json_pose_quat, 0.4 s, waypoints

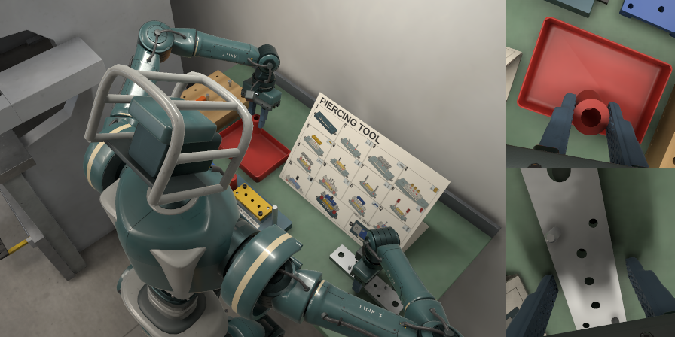R 324 -330 15, 0 0 -100, -99 13 0, 70. L 475 184 145, -25 -1 -97, -2 100 0, 31. Base. Camera -225 -448 1160, 44 41 -80, 66 -75 -2
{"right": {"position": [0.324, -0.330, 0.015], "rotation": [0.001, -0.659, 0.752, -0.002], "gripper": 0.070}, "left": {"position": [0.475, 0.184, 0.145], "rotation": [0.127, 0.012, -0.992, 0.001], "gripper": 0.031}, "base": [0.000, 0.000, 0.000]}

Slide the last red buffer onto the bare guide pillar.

{"left": {"position": [0.414, 0.199, 0.169], "rotation": [0.128, -0.200, -0.971, -0.025], "gripper": 0.000}}
